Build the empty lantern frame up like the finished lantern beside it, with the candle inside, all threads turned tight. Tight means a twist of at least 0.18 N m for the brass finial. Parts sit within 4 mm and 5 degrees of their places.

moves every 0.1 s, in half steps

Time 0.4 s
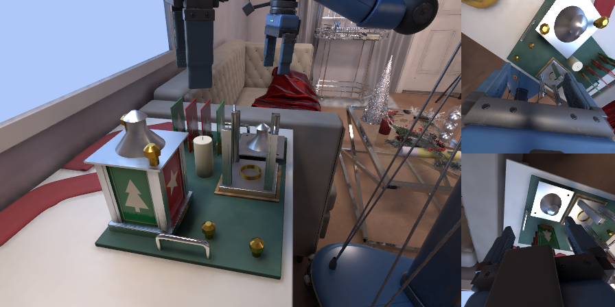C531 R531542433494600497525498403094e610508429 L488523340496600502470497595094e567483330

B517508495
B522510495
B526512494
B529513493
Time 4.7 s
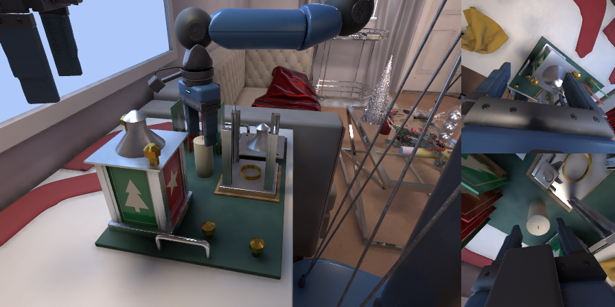C531 R484573387500600500560500420064e562506405 L449523329497600502476497597094e528483313

R502544500
R502538500
R500526500500500500472
R500512500
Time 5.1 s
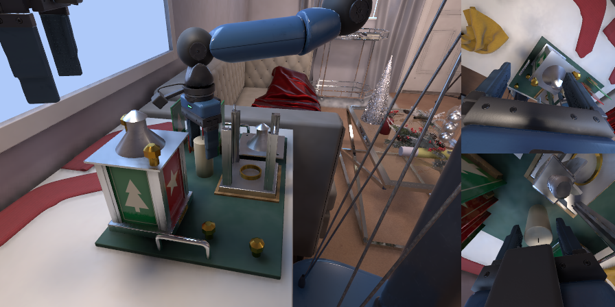C531 R484580387501600500561500420064e561505405 L449523329497600502476497597094e528483313

R500504500
hold
hold
hold
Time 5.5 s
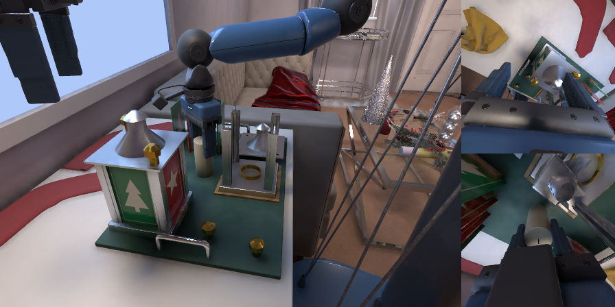C531 R485581387500600500560500420044e561505405 L449523329497600502476497597094e528483313

R500482500
R500464500
R504446498500498500500
R512434497500494500500
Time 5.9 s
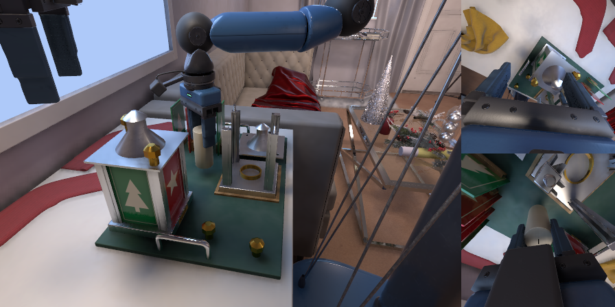C531 R485572387500600500561500421044e562506405 L449523329497600502476497597094e528483313

R528436494500484500500
R545444489500474500500
R559458485500468500500
R569472482500466500500
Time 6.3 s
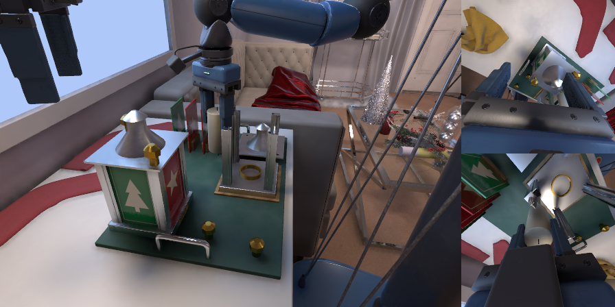C531 R496561384499600500576500435044e571507406 L449523329497600502476497597094e528483313

R581486481500466500500
R589498479500468500500
R595510478498470498500
R595518478498470498500
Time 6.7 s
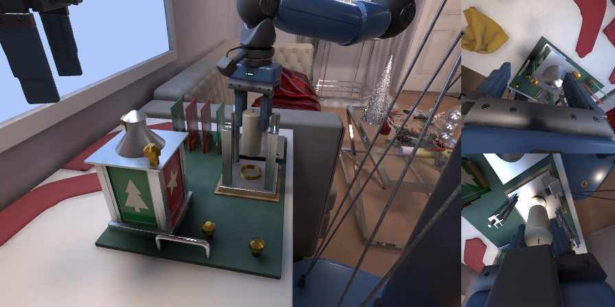C531 R516561380500600500590500456044e587508411 L449523329497600502476497597094e528483313

R587524481500472500500
R579528485500474500500
R563530490500476498500
R543528492500480498500
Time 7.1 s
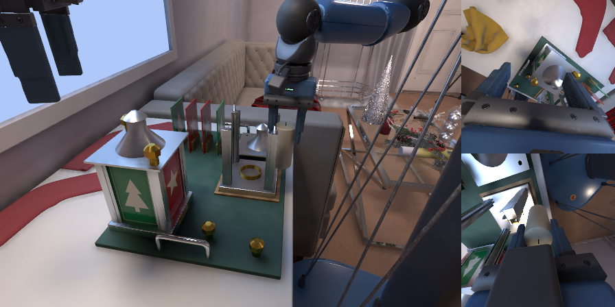C531 R531567377500600500597500474044e598506420 L449523329496600502476497597094e528483313

R514522497500486500500
R490516503500490500500
R459510508
R437506512
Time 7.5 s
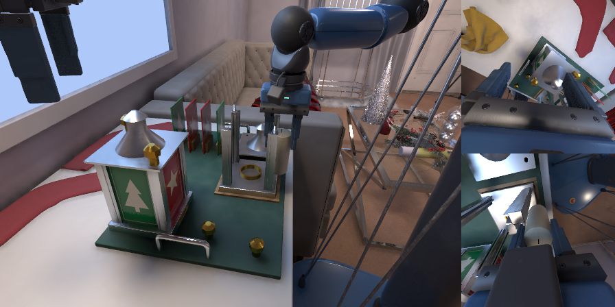C531 R527571378500600500598500480044e597506418 L449523329496600502476497597094e528483313

R429504514
R433504514
R451502509
R472500506
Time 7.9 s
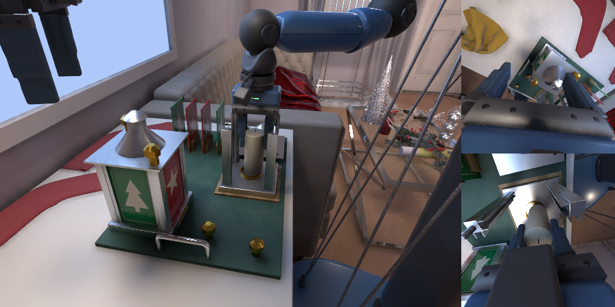C531 R514572380500600500598500480044e588508412 L449523329497600502476497597094e528483313

R486498503
hold
R502498500
hold
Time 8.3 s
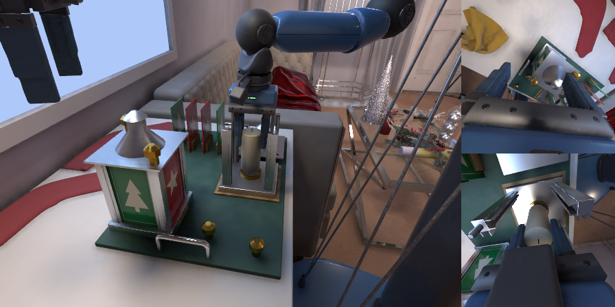C531 R513572381500600500598500480044e586508411 L449523329496600502476497597094e528483313

hold
R502502500
R504506500
R504512500
R502514498
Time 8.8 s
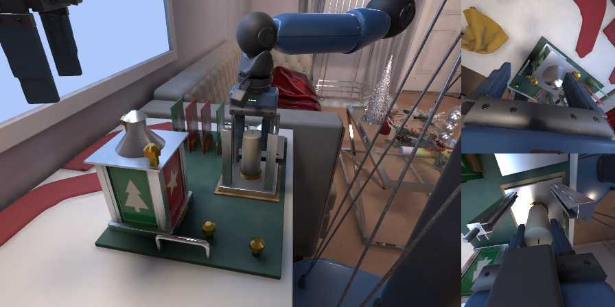C531 R513574381500600500598500480044e587508412 L449523329497600502476497597094e528483313

R500512498
R500510500
R500506500
hold
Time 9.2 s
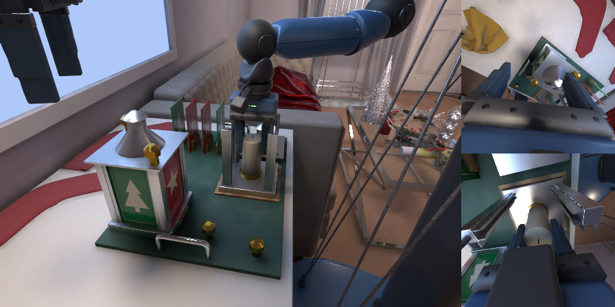C531 R513576380500600500598500480044e586508411 L449523329497600502476497597094e528483313

hold
R500500500500500500514
hold
hold
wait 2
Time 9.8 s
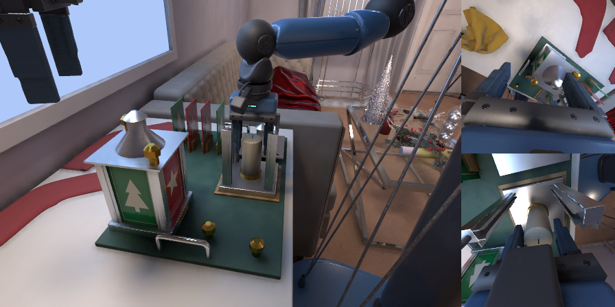C531 R513576380500600500598500480058e586508411 L449523329497600502476497597094e528483313

hold
R502492500
R502476500
R500452500
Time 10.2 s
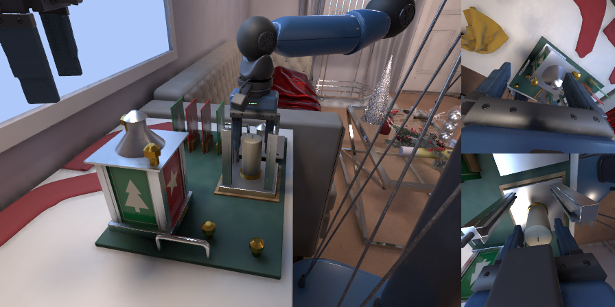C531 R514574380500600500598500480058e587508412 L449523329497600502476497597094e528483313

R500426502
R506418508502498500464
R513424521508498498500
R520444541516498497500
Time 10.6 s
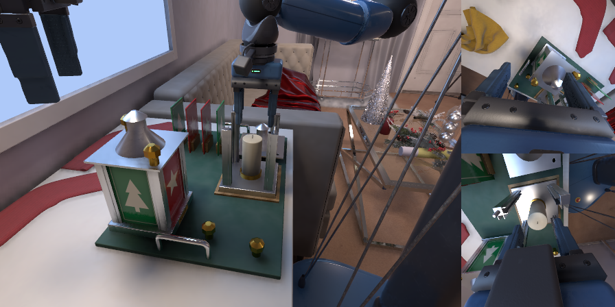C531 R515557383500600503598500481054e588508412 L449523329497600502476497597094e528483313

R524470562524498495500
R511492579528498494500
R487506589530498494500
R463512588532498494500
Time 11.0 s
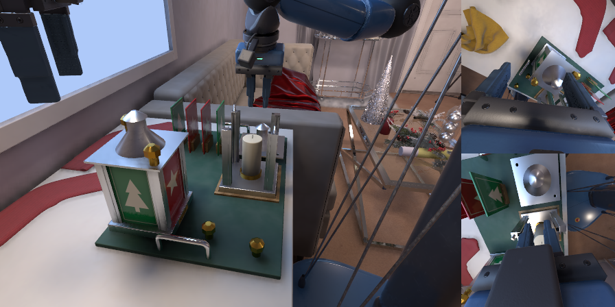C531 R516554399504597522599500483022e589508412 L449523329496600502476497597094e528483313

R447514577534498494500
R440512563534500494500
R443508547536502494500
R450506533536502496500
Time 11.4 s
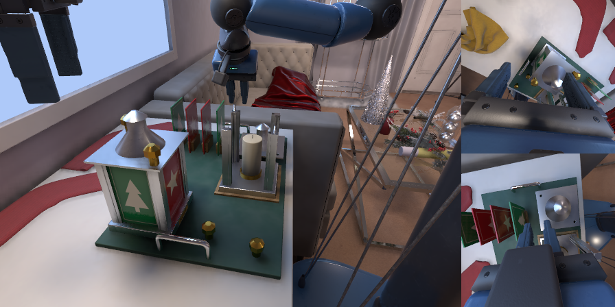C531 R505557413509588546598499482022e576508408 L449523329497600502476497597094e528483313

R455504523534502496500
R461502518530502496500
R469500512524500495500
R478500507518500497500
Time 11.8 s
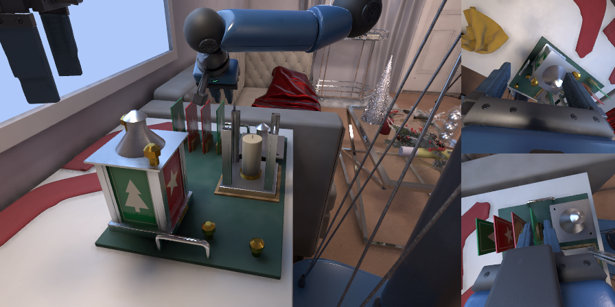C531 R496557417513575565598500481022e564506404 L449523329496600502476497597094e528483313

R484500503512502499500
R492498502
R498498502502500500500
hold
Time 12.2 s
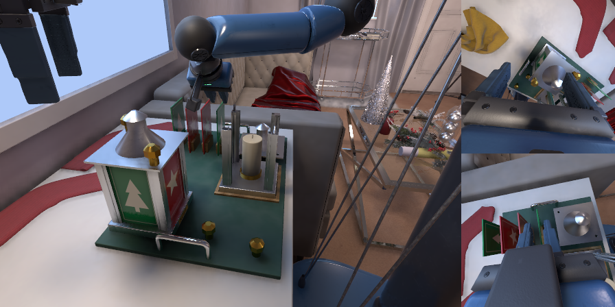C531 R494557418514571569598500480022e561505402 L449523329497600502476497597094e528483313

hold
hold
R502510506
R503522514
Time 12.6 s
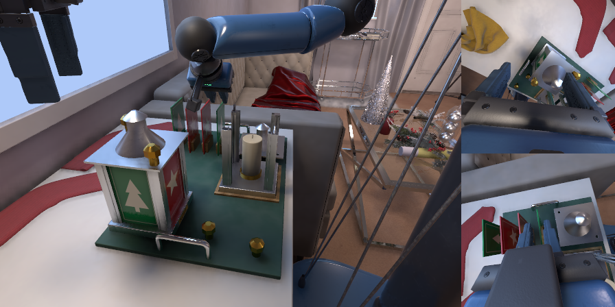C531 R494558419514571569598500480022e561505403 L449523329497600502476497597094e528483313

R507530520
R507532522
R505528518
R503518512500500500478
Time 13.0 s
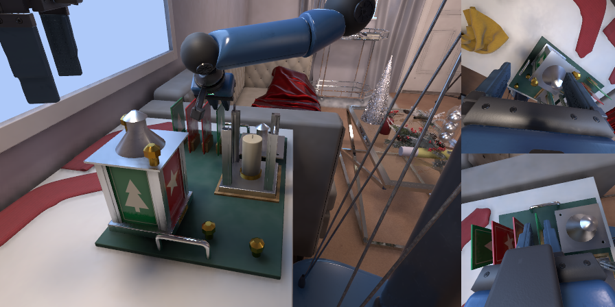C531 R495565423514571569598500480022e562506404 L449523329496600502476497597094e528483313

R502510506
R500504502
hold
hold
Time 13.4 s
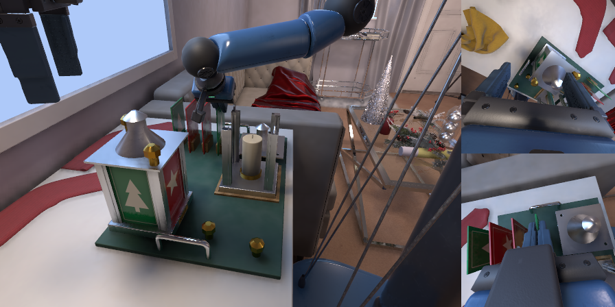C531 R495566424514571569598500480006e562506404 L449523329497600502476497597094e528483313

hold
R502482500
R502460500
R502440500500498500500
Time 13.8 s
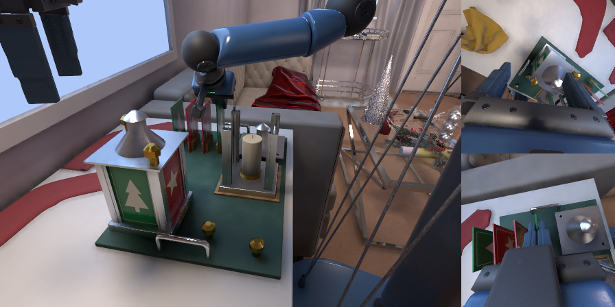C531 R495562424514571569598500480006e563506404 L449523329497600502476497597094e528483313

R502426500500496500500
R504424494500488500500
R511432489502478498500
R513448485502468498500
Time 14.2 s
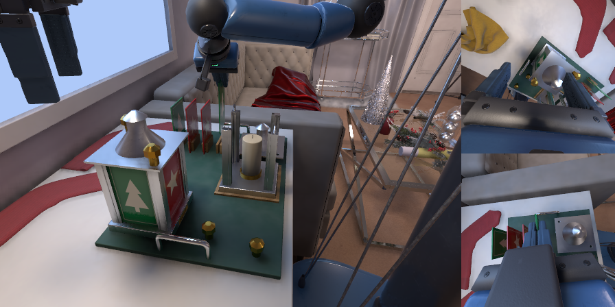C531 R496546423507571570600500490006e569507405 L449523329497600502476497597094e528483313

R513462485502464500500
R515472483500464500500
R515476483500464500500
R513478481500464500500
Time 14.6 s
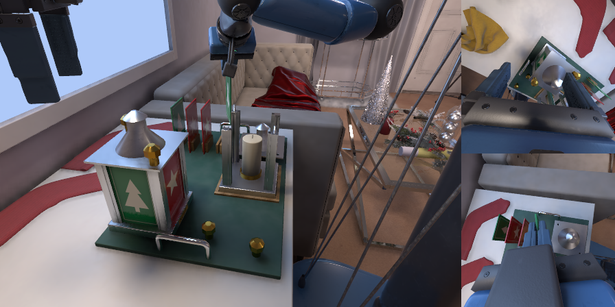C531 R499539419487571569598500518006e580508409 L449523329497600502476497597094e528483313

R513478479500464500500
R513478477498464500500
R512476475498464498500
R512476475498464498500
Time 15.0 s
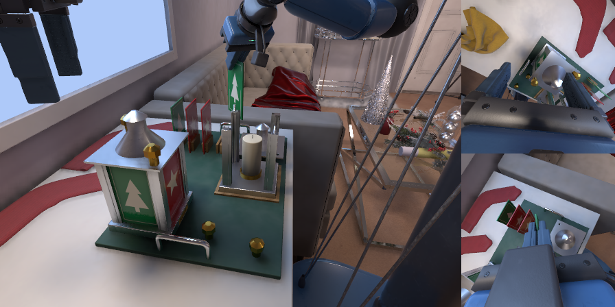C531 R502534413469572562589500545006e590508414 L449523329497600502476497597094e528483313

R512476473498464500500
R510476473498464500500
R510476473498464498500
R510476473498464498500
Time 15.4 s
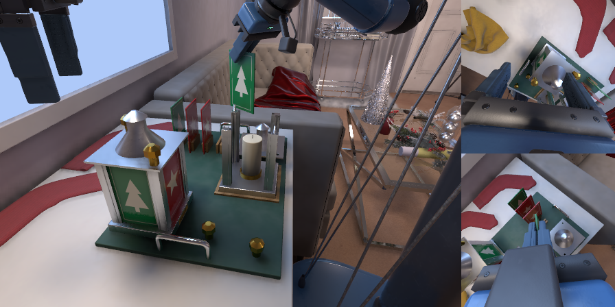C531 R504529407454573550573500568006e597506419 L449523329497600502476497597094e528483313

R510478473498464498500
R510478475498464498500
R510476475498464498500
R510478475498464498500
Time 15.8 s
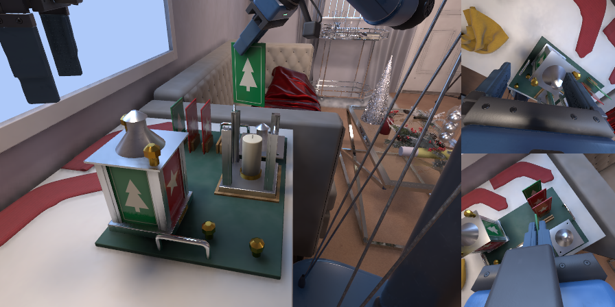C531 R506524401443574535552500586006e603504424 L449523329497600502476497597094e528483313

R509480477500464498500
R509484477500466500500
R509492477498468500500
R507504482498474500500
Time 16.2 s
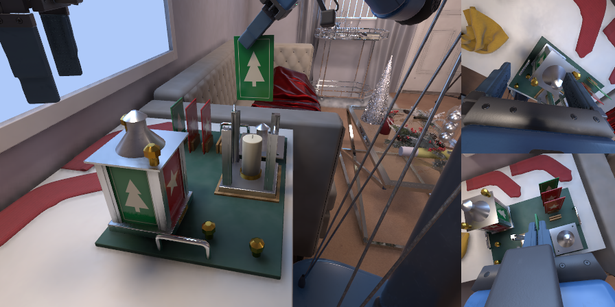C531 R509521396437575518527500596006e609502427 L449523329497600502476497597094e528483313

R505514488500484500500
R504522494500492498500
R502524498
R500514500
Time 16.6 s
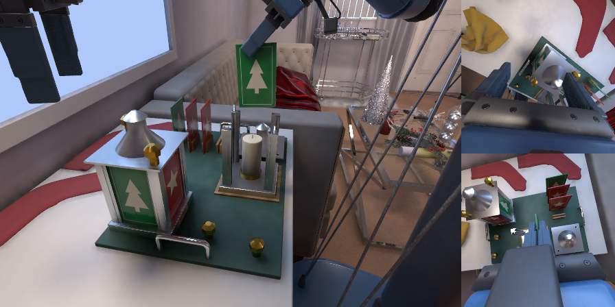C531 R509525395436576513520500598006e612501429 L449523329497600502476497597094e528483313

R500504500
hold
hold
R500504500
R498508498
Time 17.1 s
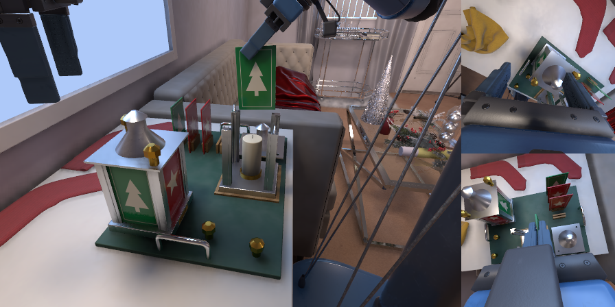C531 R509526394436576513520500598006e612501429 L449523329497600502476497597094e528483313

R496510500
R494510502
R496510500
R500512498
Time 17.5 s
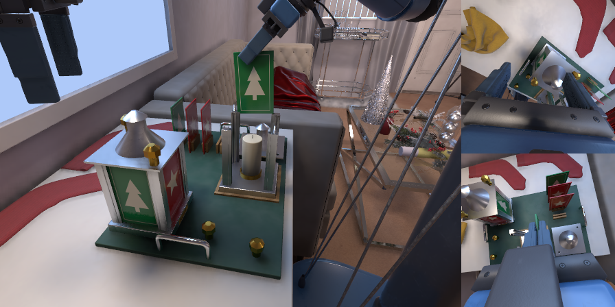C531 R508528394436576513520500598006e612501428 L449523329497600502476497597094e528483313

R506518498502500504500
R510526499502498508500
R512534499501498510500
R510542499502500508500
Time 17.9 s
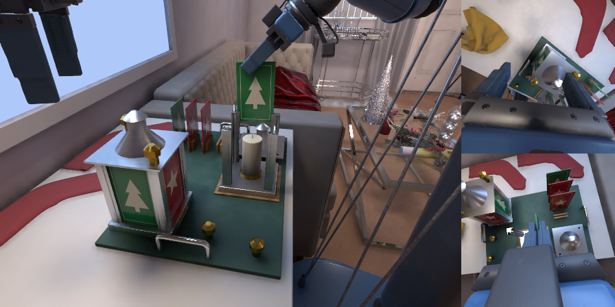C531 R510534394432572513519500598006e614499433 L449523329497600502476497597094e528483313

R506556498
R504568500500500502500
R502576500
R502576500
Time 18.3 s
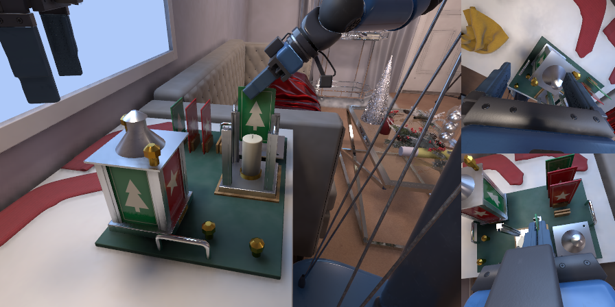C531 R511549394431571514520500598006e614498435 L449523329496600502476497597094e528483313

R500564500
R502552500
R502534500
R500520498
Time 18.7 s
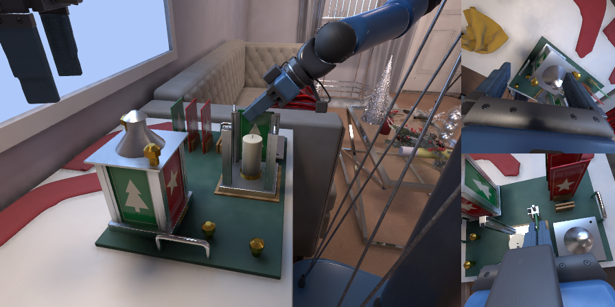C531 R511561394431571514519500598006e613499433 L449523329497600502476497597094e528483313

R500510500
hold
hold
R502500500500500498510
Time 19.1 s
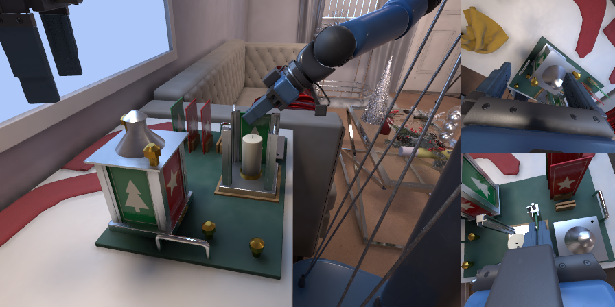C531 R511562394430571514519500598006e613499433 L449523329496600502476497597094e528483313

hold
R500500500
hold
R502490498
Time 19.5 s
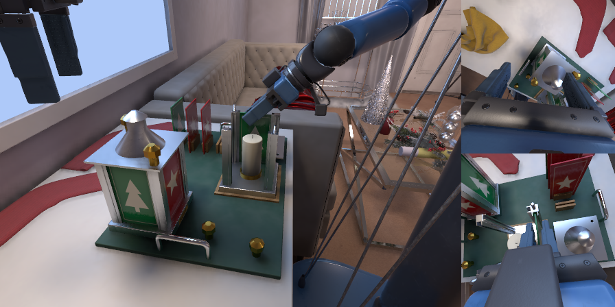C531 R511562394431571514519500598016e613499433 L449523329497600502476497597094e528483313

R506472498
R508458496500498500506
R508450496500496500500
R500452492500490498500
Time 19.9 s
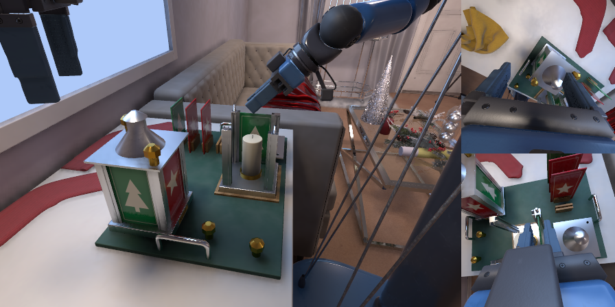C531 R512552393431571512517500599022e614498436 L449523329497600502476497597094e528483313

R485462485500478498500
R473474482500468496500
R467482480500464496500
R467488480500462496500
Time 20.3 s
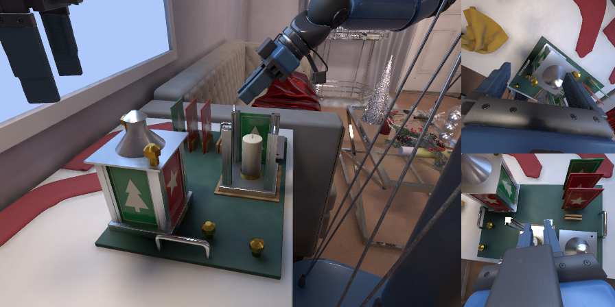C531 R507547389432574495493500600022e618499429 L449523329496600502476497597094e528483313

R469492484500462496500
R469492490500462498500
R472494494500462500500
R476494505500462502500
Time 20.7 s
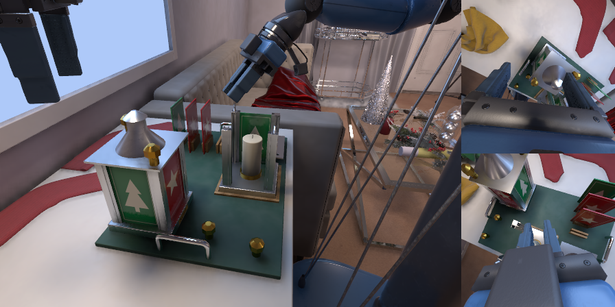C531 R500546387438574476465500594022e616501417 L449523329497600502476497597094e528483313

R481494515500462504500
R484500525498462506500
R482506535496462506500
R480510541498462504500
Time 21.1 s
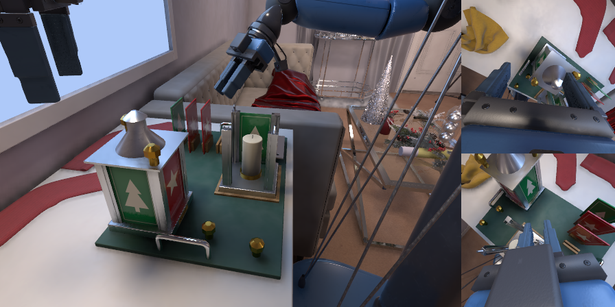C531 R496546394444571457440501580022e609504406 L449523329496600502476497597094e528483313

R479514545498462504500
R479518547498462504500
R479518549498462502500
R479520551498462502500
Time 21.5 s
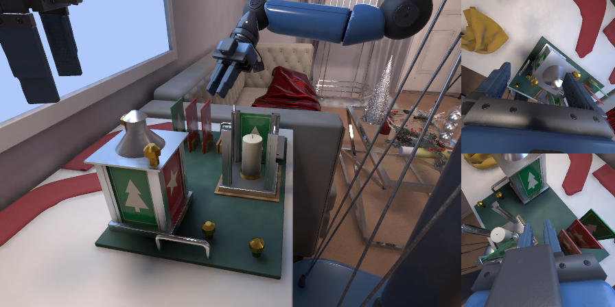C531 R491550404458569441419500559022e591507405 L449523329496600502476497597094e528483313

R479520551498462502500
R479520551500462500500
R479522551500464500500
R481520547500468500500
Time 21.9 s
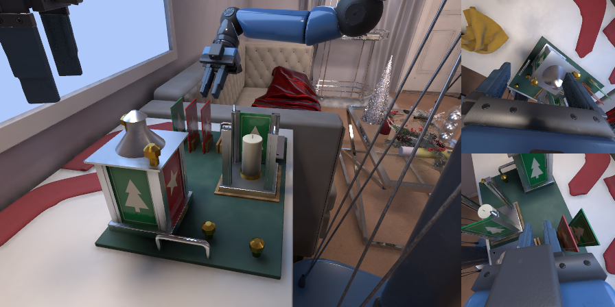C531 R486555416475567430406500534022e572507415 L449523329496600502476497597094e528483313

R486516539500472500500
R490512529500480500500
R495506520500488500500
R497502510500492500500
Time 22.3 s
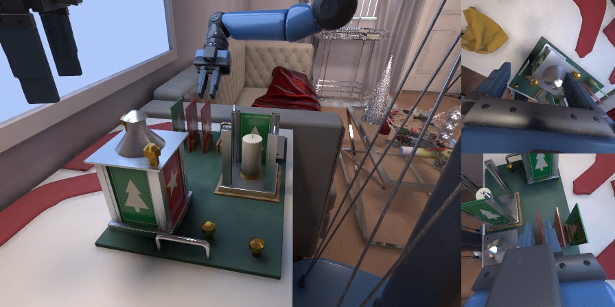C531 R484557422485567427402500520022e561505423 L449523329497600502476497597094e528483313

hold
R500500500
hold
hold
R498510492
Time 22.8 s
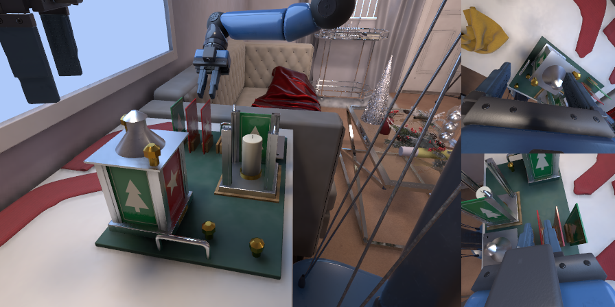C531 R484558422486567427402500519022e559504423 L449523329497600502476497597094e528483313

R497522484
R497530478
R495532476
R497526480
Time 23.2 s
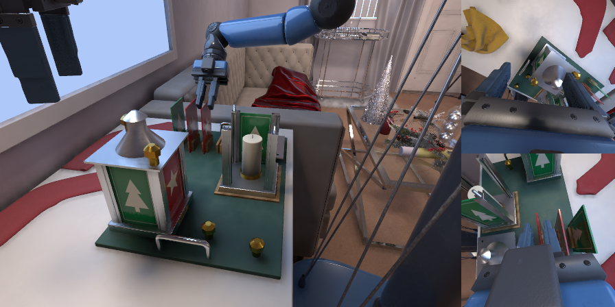C531 R483564417486567427402500519022e559504422 L449523329497600502476497597094e528483313

R497518488500500500478
R498510494
R500504496
hold
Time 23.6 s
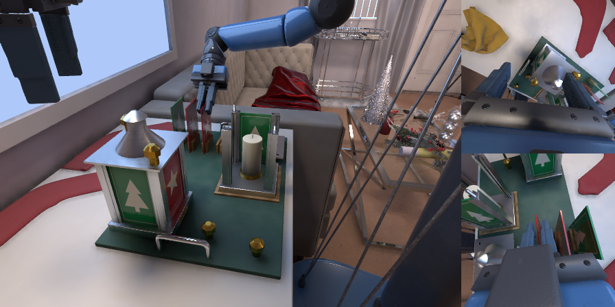C531 R483566415486567427402500519007e559504422 L449523329497600502476497597094e528483313

hold
hold
R500480500
R500458500
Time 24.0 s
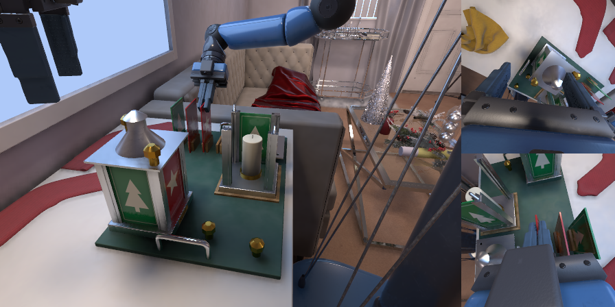C531 R483563415486567427402500520006e559504422 L449523329497600502476497597094e528483313

R502432498
R504412492500500500500
R510404475
R519408455
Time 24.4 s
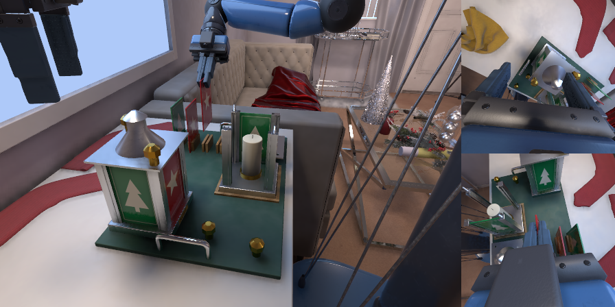C531 R484544412485568428402500520006e563506419 L449523329497600502476497597094e528483313

R526420437
R530430426500500500500
R535432424
R540430428
